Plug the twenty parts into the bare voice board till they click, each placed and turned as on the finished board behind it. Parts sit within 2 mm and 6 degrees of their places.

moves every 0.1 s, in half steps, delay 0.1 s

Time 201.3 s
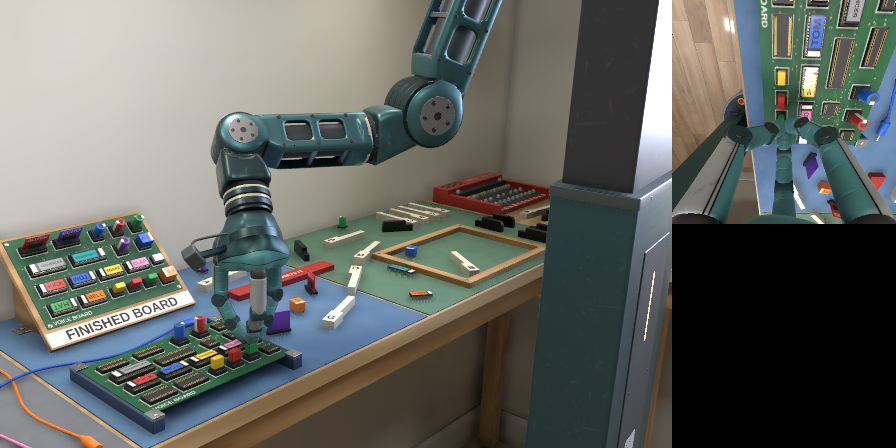C517 R479607479499600498468501595000t500494651i507504653m493504653e534540519

R501514509
R499500508t500516491
R497498507
Rt500517490m521488484
hold
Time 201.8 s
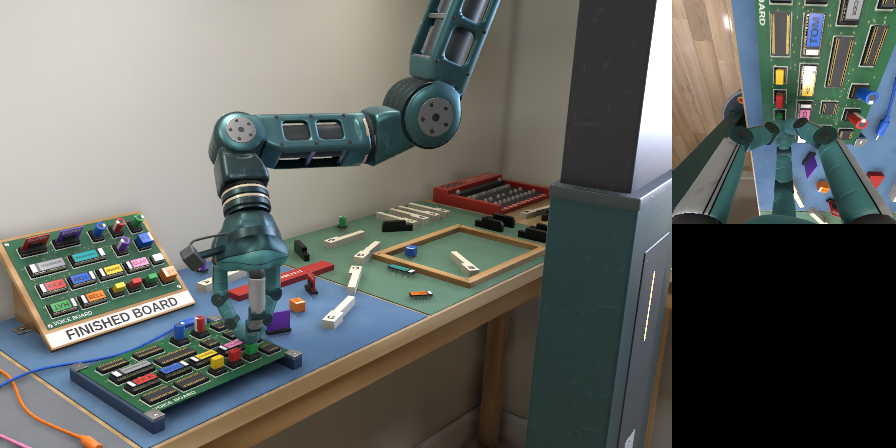C517 R478606480500600500468500595000t500494652i506504653m494504653e534541519

hold
hold
hold
R500498500t500514492i481489486m518490487
R500496500t500499497i495497494m504498494
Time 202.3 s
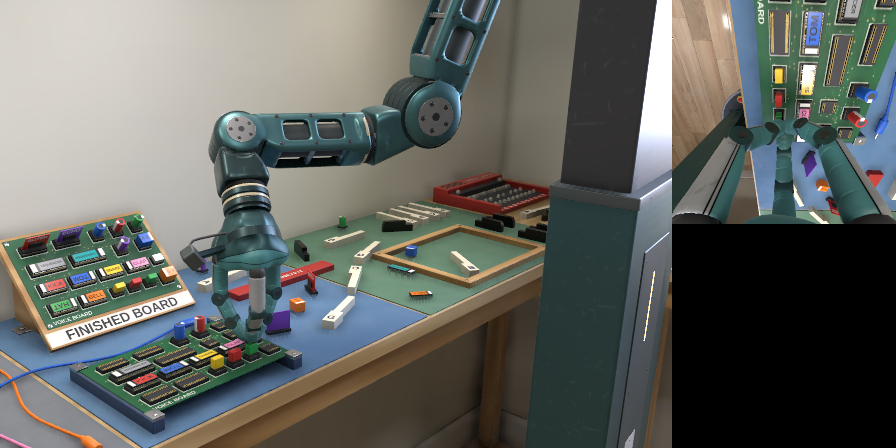C517 R478606480500600500468500595000t500494652i506504653m494504653e534541519

R500490500t500482500i513507499m487508499
R502486503500502500500t500477500i519511500m481511500
R505482516500510500500m483510502
R510482537500522497500
R516480560501536494500t500498500
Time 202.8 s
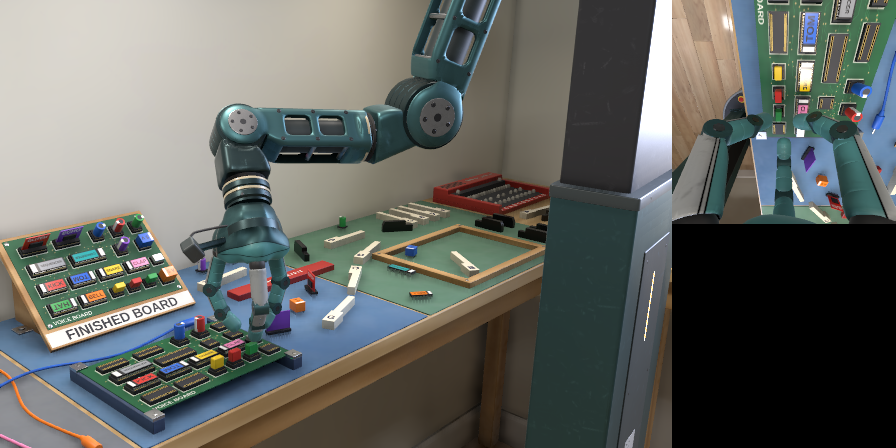C517 R479603482500600500473500596038t500472652i523513653m477513652e537542521

R526480577501548492500t500501501i501500500m499500500
R536484597500560490500
R541490611500566490500
R544498616501570492500
R547502616503572490500
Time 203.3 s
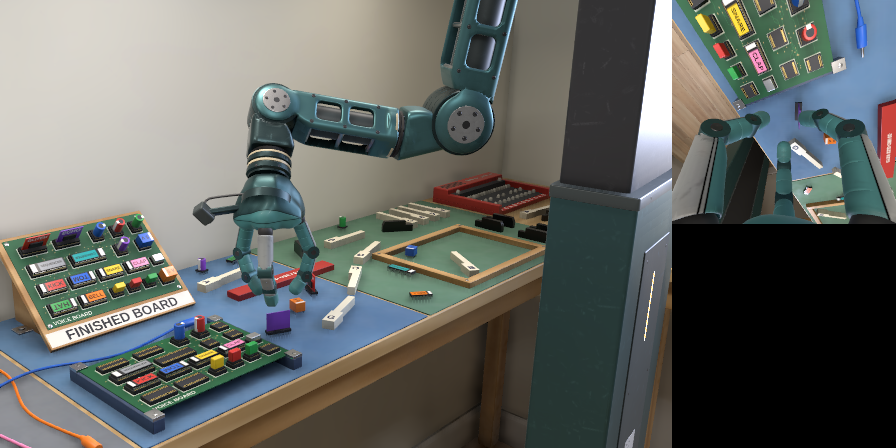C517 R487599505508600498521501598041t500472653i525514653m475514653e554545528

R550506614504574492500
R550506614504574492500
R552506613505574494500
R552504613505576494500
R554502612506576495500
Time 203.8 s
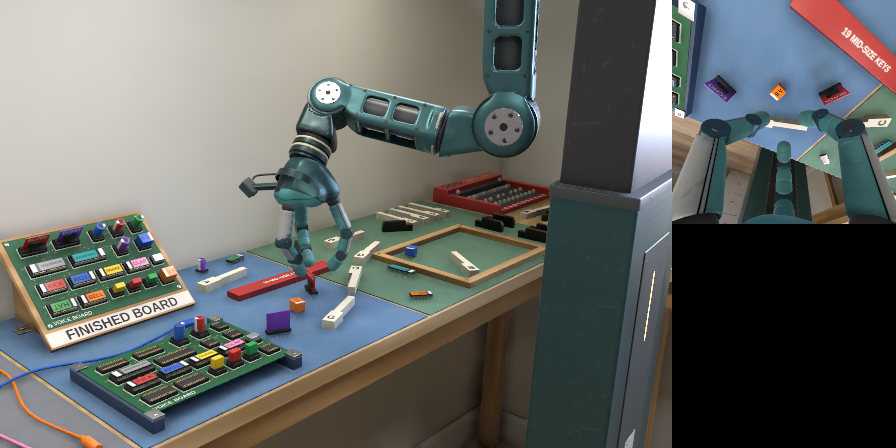C517 R499600532511599493572497569041t500472653i525514653m475514652e567544526

R555498611506576495500
R560496610509578496500
R560496607509578496500
R563496605509576496500
R568498604509576496500
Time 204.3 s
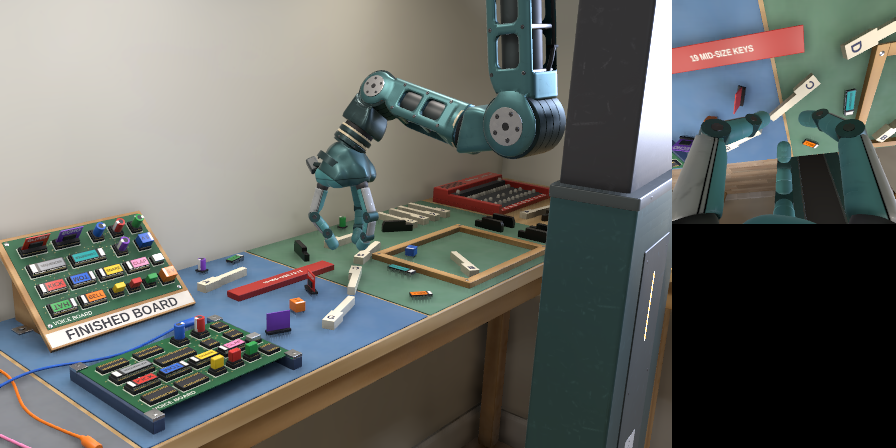C517 R515599562508599490600492500041t500472653i525514653m475514652e569543516

R569504603510578497500
R571510599512578499500
R574520592513576501500
R574528585514572502500
R562534566513558501500
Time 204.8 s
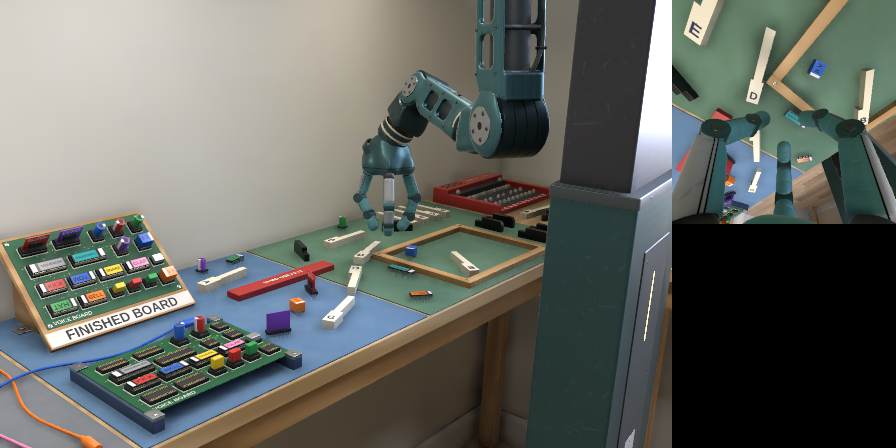C517 R533601586501600494577495437041t500472653i525514653m475514652e563544515

R544534544510542500500
R525530524507524500500
R513522511504510499500
R505514504503502498500
hold
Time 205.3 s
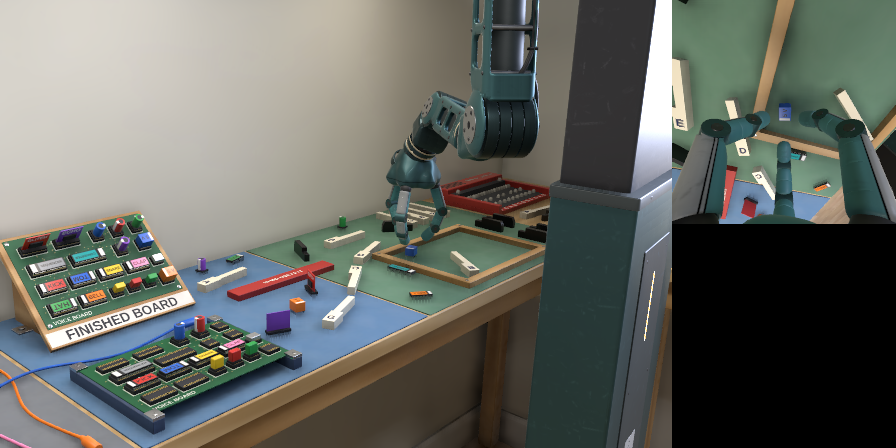C517 R541608595499600499557500418041t500472653i525514653m475514652e561544515

hold
R500502500
hold
hold
R498510501500502500500t500504500i497498500m502499500
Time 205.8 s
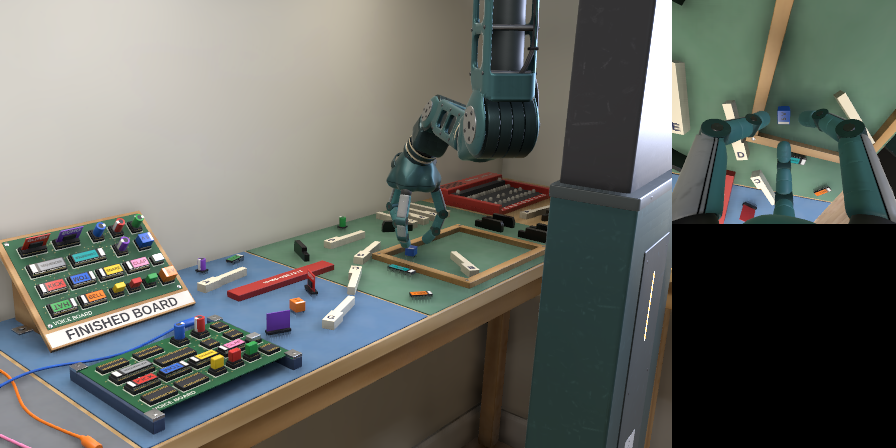C517 R542609595500600500557500418041t500472653i525514653m475514652e561544515

R498522501t500509500i492496500m507496500
R500526500t500513500i489494500m510494500
R500520500t500512500i489494500m511494500
R500512500t500506500i495497500m507496500
Rt500500499i499500499m505497500
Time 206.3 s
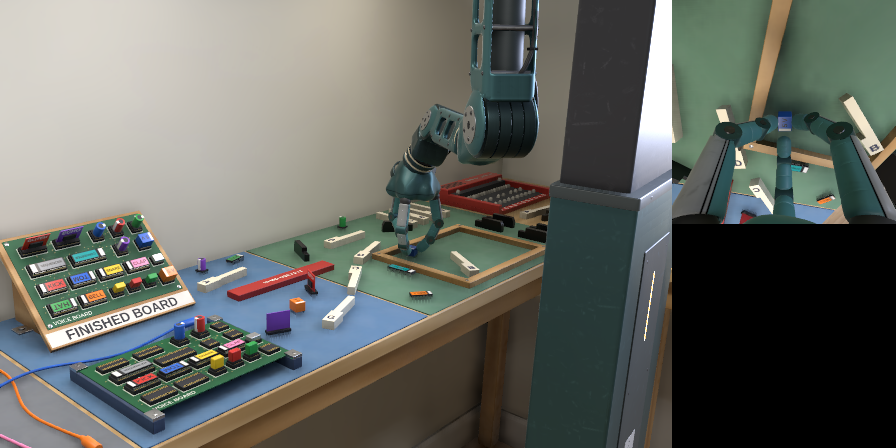C517 R541613595500600501557500418018t500485654i516509654m485508653e561544516

Rt500507497i491495496m505497497
Rt500515493i481489490m514492491
Rt500522488i473484482m521488484
Rt500523487i471483480m522488484
Rm520489485
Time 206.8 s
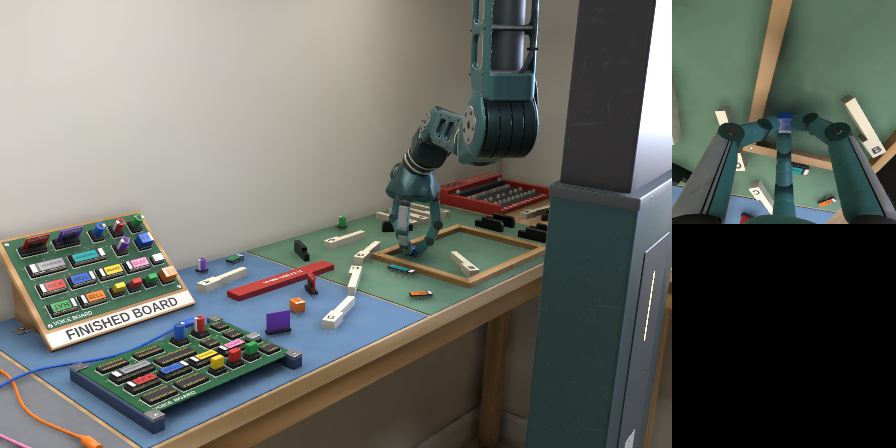C517 R541614595500600501557500418011t500486653i515509653m491505650e561544516

Rm519489486
R500500500
R500496500
R500488500
R500472500t500517491i478487486m512493492
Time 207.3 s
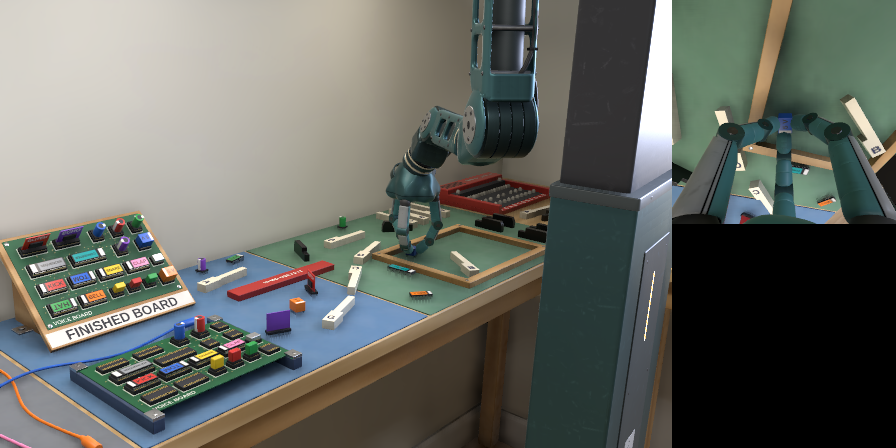C517 R541614595500600500557500418011t500486653i515509653m491505650e561544516

R499458498i479487487m511494493
R490446493500490500500i479487487
R476444480500478500500i479487487m512493493
R451446459500460500500
R428450438497444500500t500519490i476485485m514492491
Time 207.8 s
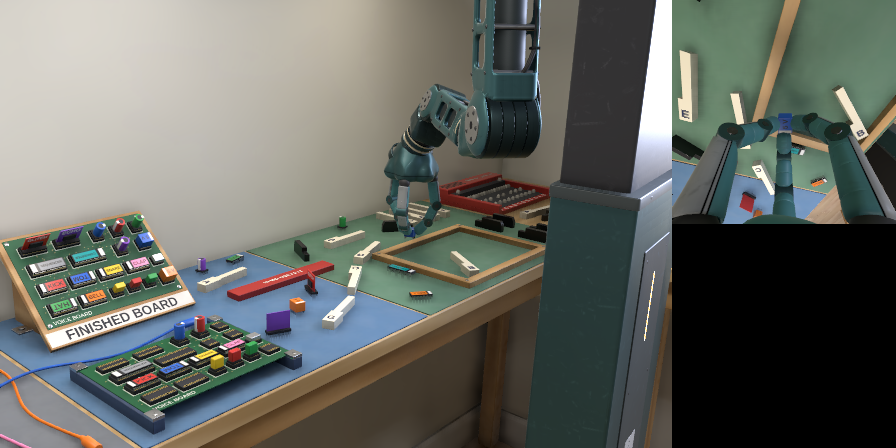C517 R539603593500600501562500422012t500486653i515509653m491505650e562544514

R416462425497432500500t500521488i474484482m517490488
R413474420498426501500t500523487i472483480m519489487
R414486419498422501500i472482480
R417492419498420501500i472482480
R421498419498418501500i472482480
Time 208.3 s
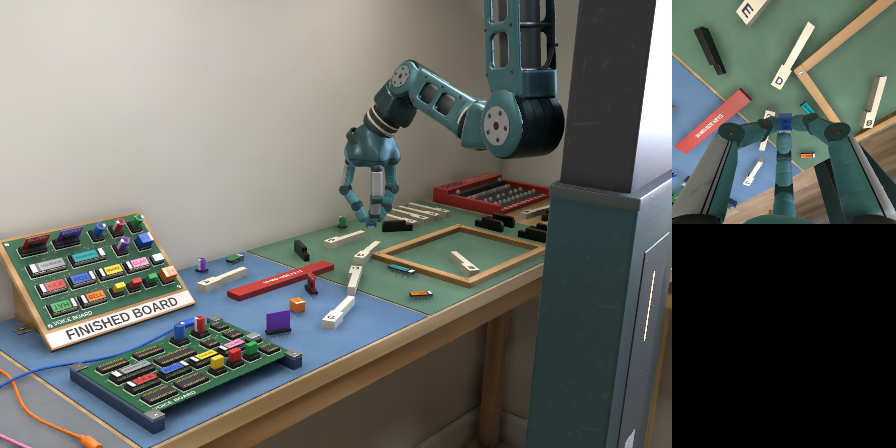C517 R517594573501600500597499476011t500486653i515509653m491505650e570543514

R425500416498416501500i472482480
R428500414498416501500i472482480m518490488
R431500412497416502500i472482480
R437502410497416502500i472482480
R439502409498416501500i472482480
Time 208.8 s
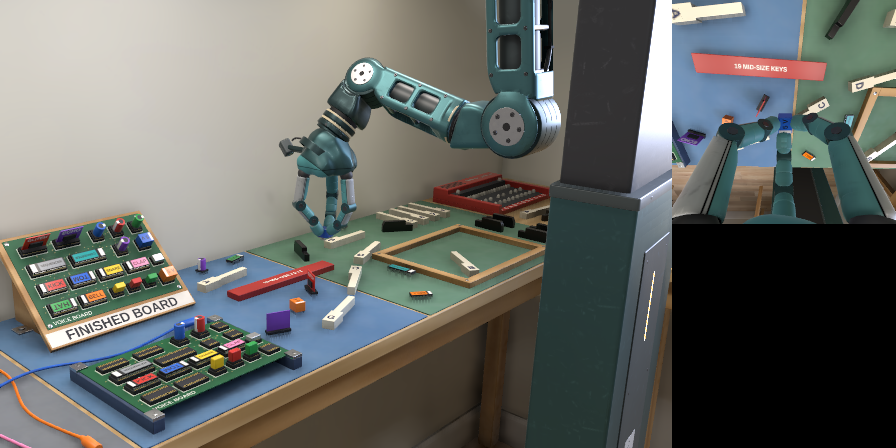C517 R499593551501600501588499548011t500486653i515509653m491505650e568544523

R441502405498416501500i472482480
R442500399497418500500i472482479
R447500395497420500500i472482479
R447500393497422500500i472482479
R449504389497424500500i472482479
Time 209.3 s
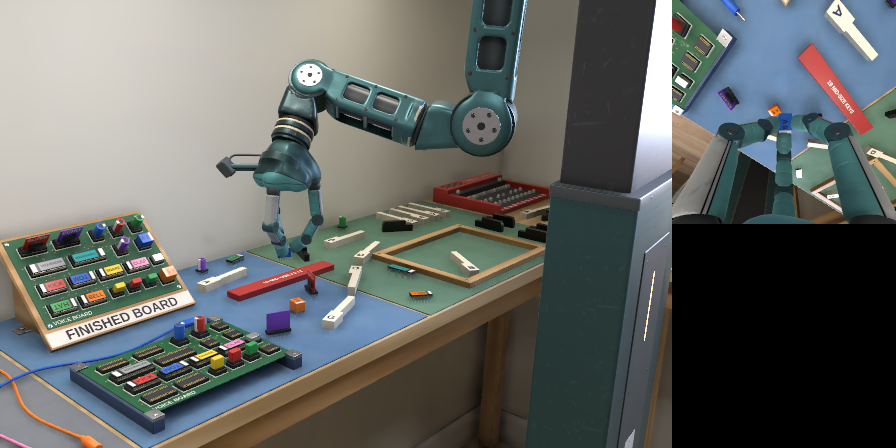C517 R485594526500600501534499594011t500486653i515509653m491505650e553545529

R450508386497428500500i472482479m517490488
R454518388497436500500i472481479
R459528399498446501500i472481479
R470534428498460501500i472481480
R484536457497476500500i472481480m517491489
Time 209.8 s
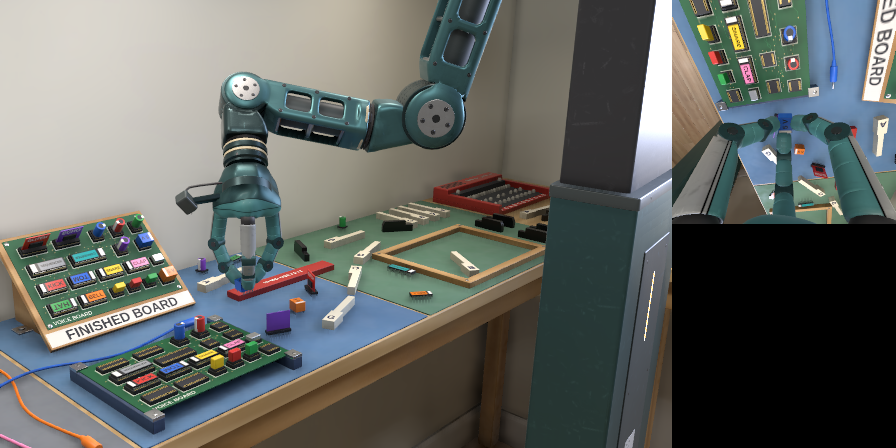C517 R473598499500600501478499598011t500486653i515509653m491505650e534541524

R493538483497490500500i472481480
R499538496498496501500t501521488i475483482m514492491
R500526503t501517491i479485486m510495495
Rt501518491i479485486m510495495
R500502500t501518491i479485486
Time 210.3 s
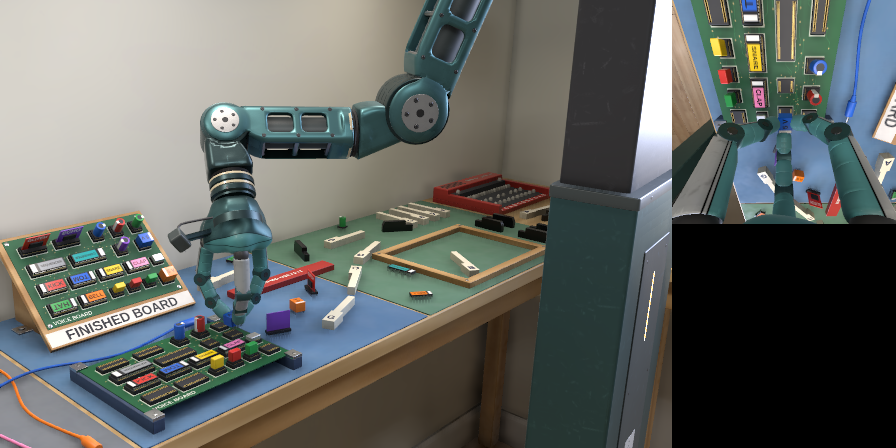C517 R472606495500600500470500596012t500486653i515509653m491505651e531540523

Rt501518491i479485486
Rt501518491i479484486
Rt501518491i479484486
Rt501518490i479484486
Rt501518490i479484486
Rt501518490i479484486
Rt501518491i479484486
Rt501518491i479484486
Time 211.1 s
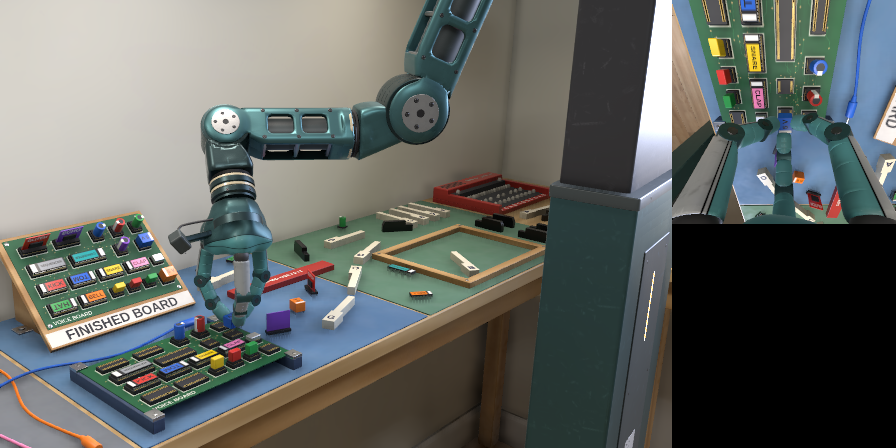C517 R472606495500600500471500596012t500486653i515509653m491505651e532540523

R498504501495500504500t501518490i479484486
R498510501492500506500t501518490i479484486m510495494
R501512502t501518490i479484486m510495494
R502510503t501518490i479484485m510495494
R501506502t501518490i479484485
R500504500t501518490i479484485
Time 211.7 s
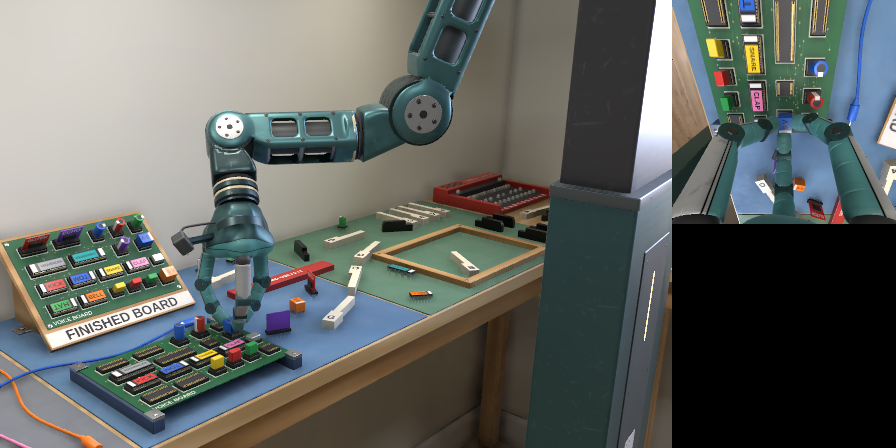C517 R472608495497600497471502596012t500486653i515509653m491505651e533540524

R500504500t501519490i478483485m511494494
Rt501518491i479484486m510495495
Rt501518490i479484485
Rt501518490i479484485
R500502500t501518490i479484485m510495494
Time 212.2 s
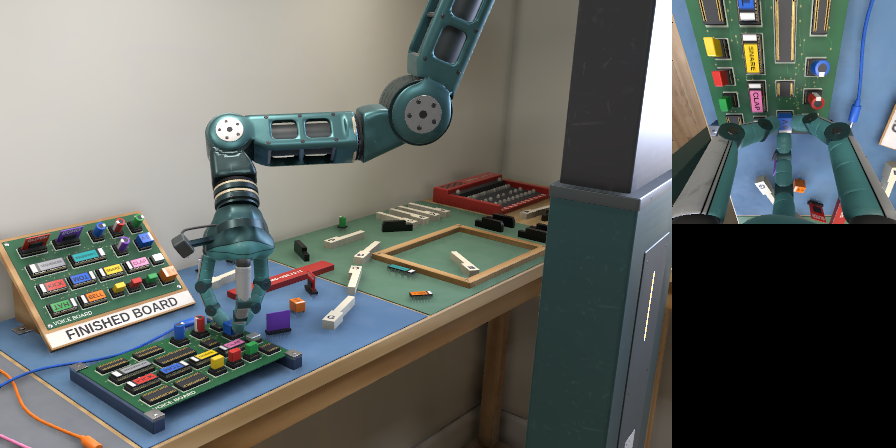C517 R472609495497600497471502596012t500486653i515509653m491505651e533540524

R501508502t501518490i479484485m510495494
R504514502t501518490i479484485m510495494
R506520501t501520489i477482483m512494493
R507526503499500498500t501522487i474481481m515492491
R507528503t500523487i472484481m521488484
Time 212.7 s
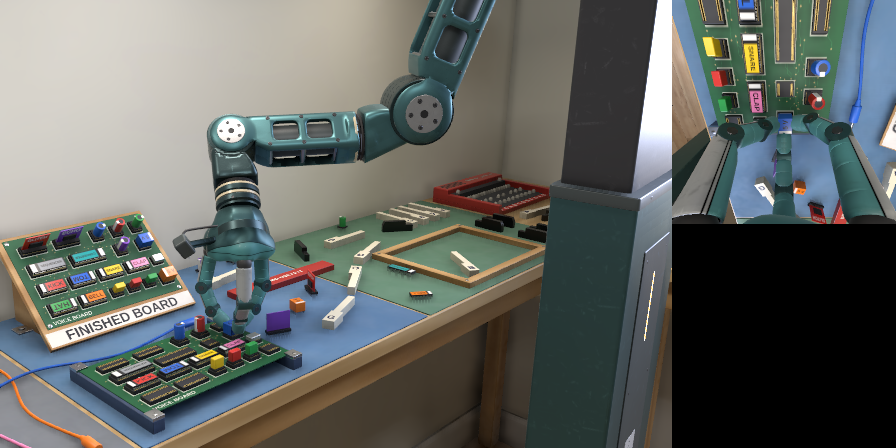C517 R472610495496600496471503596011t500486652i515509652m491505650e533540524

R507526503
R503512500
R500500500m520489486
R498498501
hold
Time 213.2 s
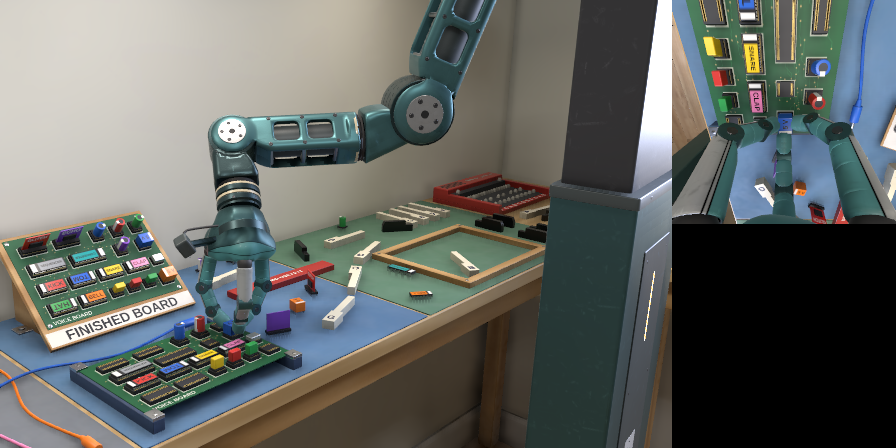C517 R472609495497600496470503595011t500486652i515509652m492505649e533541524

hold
hold
R503508500
R504516502t500521488i474485483m518490487
R506522501t500523486i471483480m521488484
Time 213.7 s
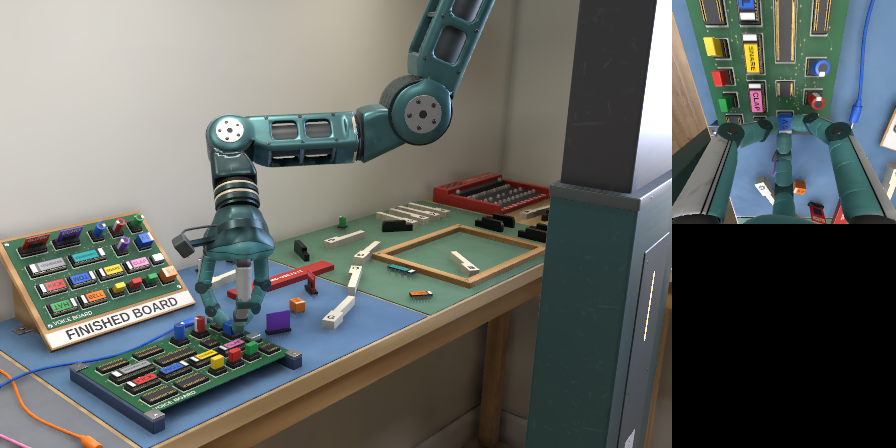C517 R472609495497600496470503595011t500486652i515509652m492505649e533540524

R507528503t500526484i468482477m524486481
R508530501t500527484i467481476m524486480
R507530503t500526484
R507530503m524486481
hold
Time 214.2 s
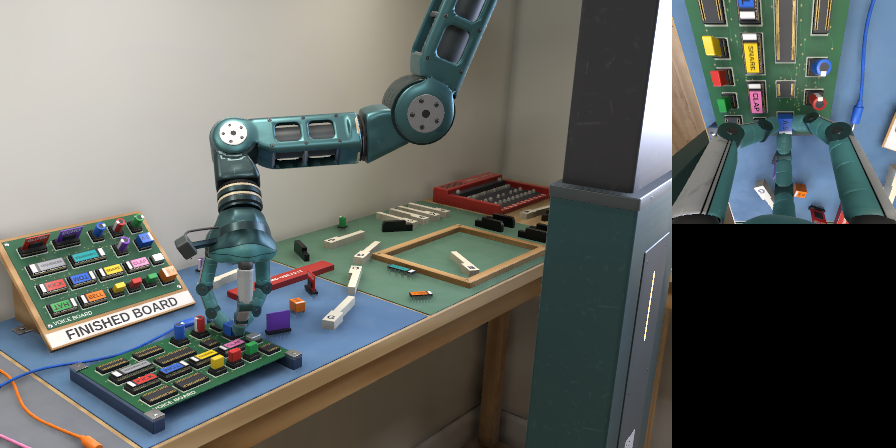C517 R472610495496600495470504595010t500487652i515509652m492504648e533540524

hold
R503518500
R501510502
R500504500
R497500500
R497498500
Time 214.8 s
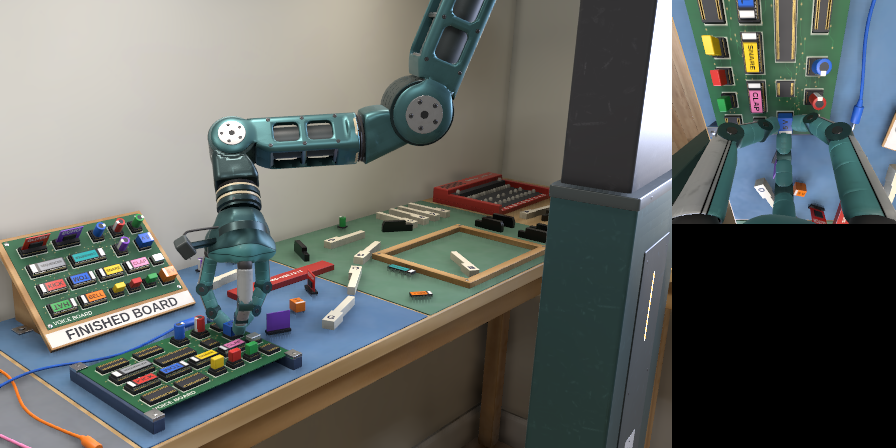C517 R472610495497600496471503595010t500487652i515509652m492504649e533541524

hold
hold
R499498498t500521489i474485483m519489486
R499494498t500507497i490494496m507496496
R497488500t500499500i501500500m499500500
R499482498
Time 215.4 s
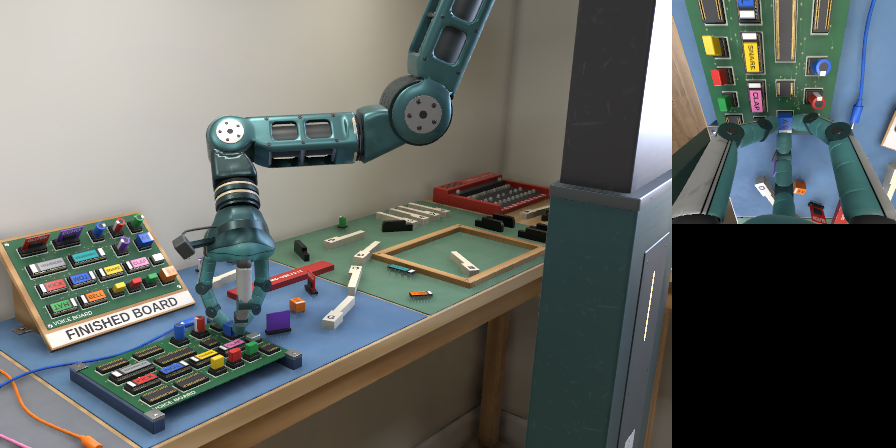C517 R472609495498600496470503595013t500485653i516509653m491505650e533541524

R499466498t500499499i501501499m499501499
R502456503501500502500t500499499i502501500m498501500
R508450521499498508500t500494500i504502500m493504502
R514448544498494518500i502501500m492504502
R526456580498488531500t500496500m493504502
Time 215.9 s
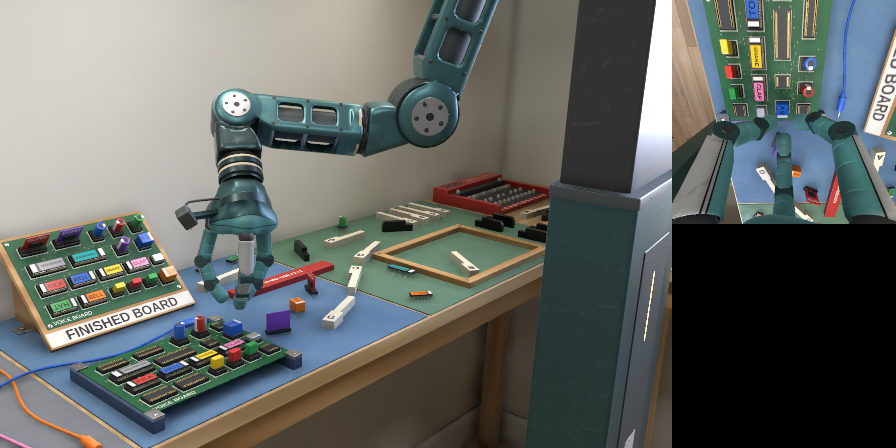C517 R473598499491599495469502595022t500480652i519511652m486508651e539542526

R535466610502484540500
R543482627510482542500t500499500m497502501
R543494632519482543500
R542500630528482539500
R539500630535482534500
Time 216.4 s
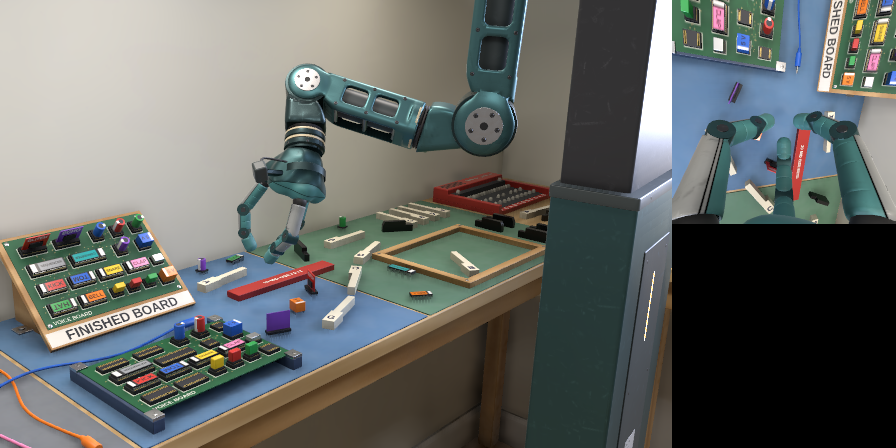C517 R482593530456590500458479588027t500478652i519511652m481511652e562545527

R539498630542482527500
R541498631546482519500
R539498632549482509500
R539500632548484502500
R537500633545484494500
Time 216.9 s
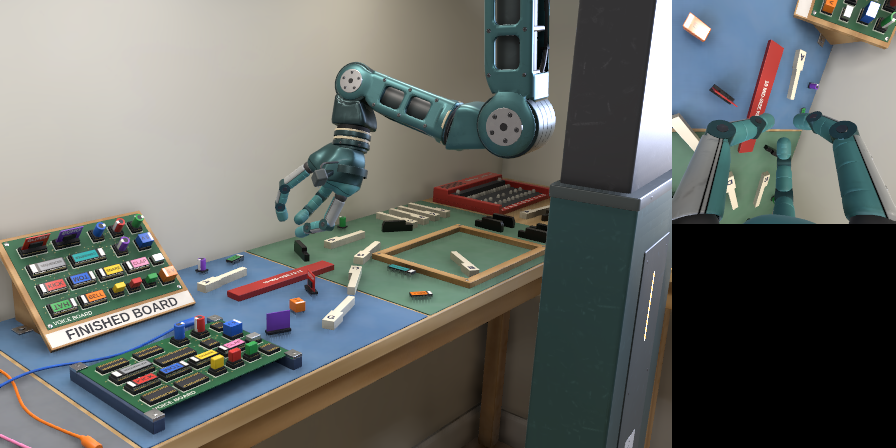C517 R491591564441578523450443565027t500478652i519511652m481511652e568544522

R537502633541484488500
R536504635533482481500
R537506636527482476500
R536506639518482474500
R536508639508480474500
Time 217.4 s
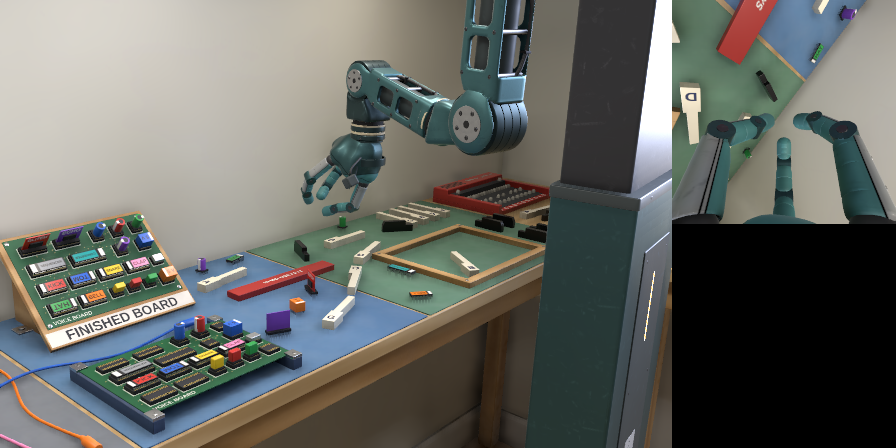C517 R501592598448578534433438540027t500478652i519511652m481511652e557545532

R538514638500480476500
R537520636494482475500
R533530624489484478500
R528536611485486483500
R523542582486488488500
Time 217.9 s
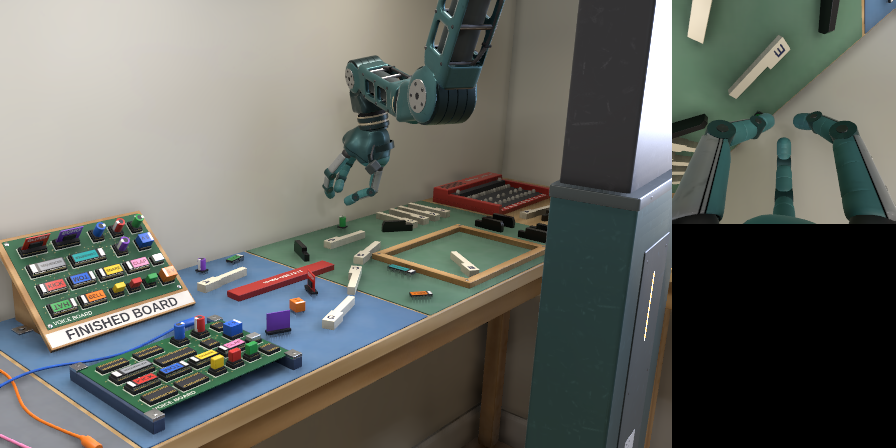C517 R510599631458588521417453531027t500478652i519511652m481511652e545536563

R515540555489492491500
R510538527493496493500
R504532512
R501522502499500498500
R499510498
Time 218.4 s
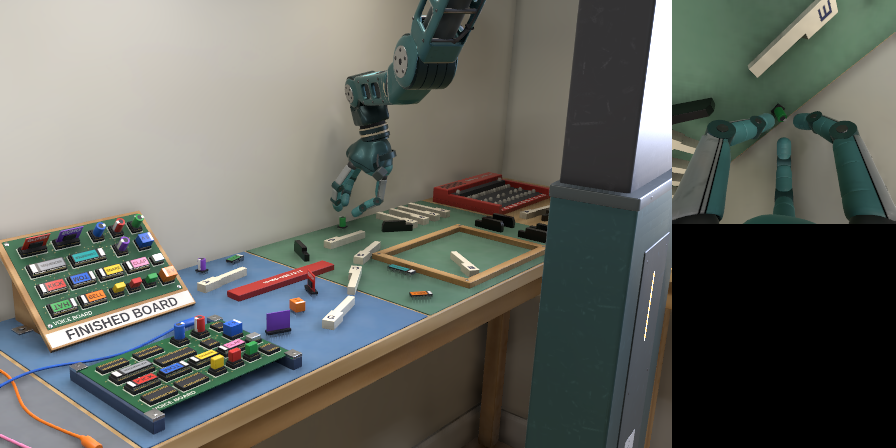C517 R512607638462591513414459530028t500478652i519511652m481511652e541527577

R500504500
hold
R500500500
hold
hold
R502506499
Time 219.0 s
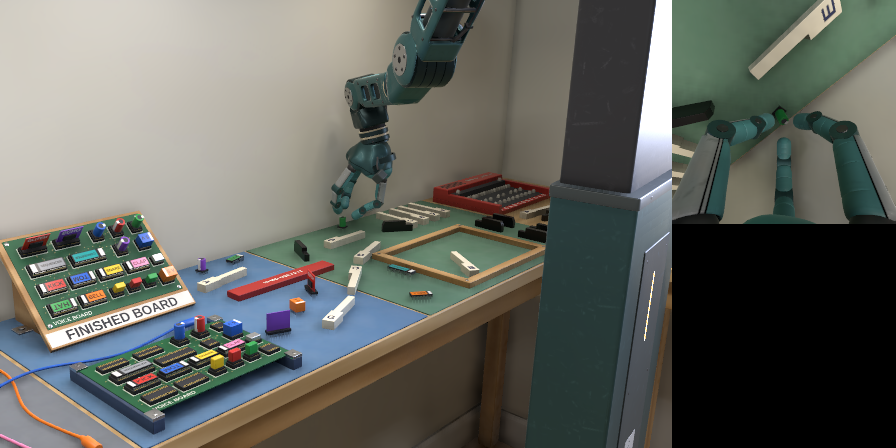C517 R512608638462591514414459530028t500478652i519511652m481511652e541527577

R502516499500498500500
R502522499
R500524500500498500500
R500520500
R500514500
